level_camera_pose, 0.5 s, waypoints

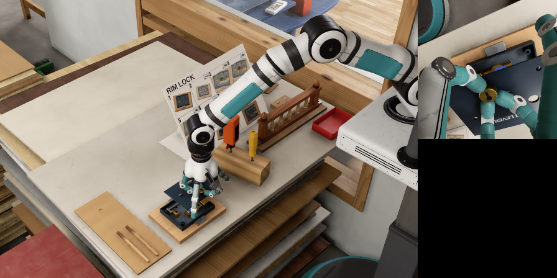R -23 1185 1157, 1 100 0, -84 1 54, 16, tips 0 -16 132, 89 -29 145, 10 14 132, -9 13 132, -94 -31 143. Base. Camera 1303, 0 64 77, 100 0 0
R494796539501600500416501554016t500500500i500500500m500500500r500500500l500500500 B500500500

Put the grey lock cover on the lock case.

R491811538500600500415500553002t500513489m492488490r507489490l496499497
